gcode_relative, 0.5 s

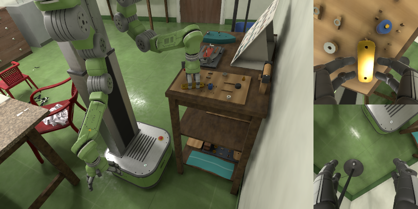R 175 -430 653, 0 0 -100, 60 80 0, 126, tips 18 -74 147, 18 74 147, -18 74 147, -18 -74 147. L 427 91 881, 0 0 -100, 45 -89 0, 44, tips 18 30 130, 18 -29 130, -18 -30 131, -18 29 130. Base. Camera 692 -651 1483, -42 61 -67, 88 45 -14

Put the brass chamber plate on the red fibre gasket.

T2 G91 G1 X0.4 Y-0.2 Z-12.4 A0.0 B0.0 C0.0 S43.8
